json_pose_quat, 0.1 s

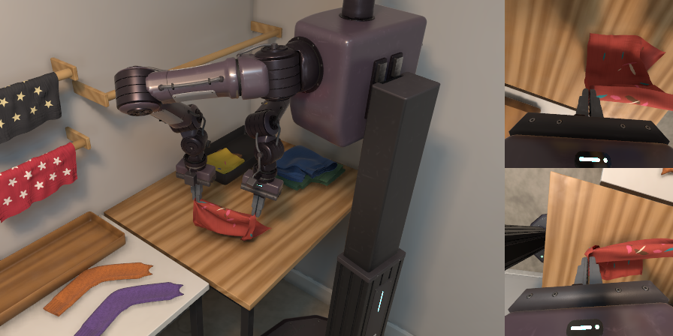R 206 151 944, 4 14 -99, 88 47 11, 3. L 379 246 943, 7 -4 -100, -88 -48 -4, 2. Base. Camera -626 895 1822, 63 -55 -54, -64 -77 3
{"right": {"position": [0.206, 0.151, 0.944], "rotation": [0.017, -0.509, -0.858, -0.072], "gripper": 0.003}, "left": {"position": [0.379, 0.246, 0.943], "rotation": [0.001, 0.858, -0.512, 0.040], "gripper": 0.002}, "base": [0.000, 0.000, 0.000]}

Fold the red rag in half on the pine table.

{"right": {"position": [0.208, 0.148, 0.942], "gripper": 0.005}, "left": {"position": [0.382, 0.242, 0.942], "gripper": 0.000}}
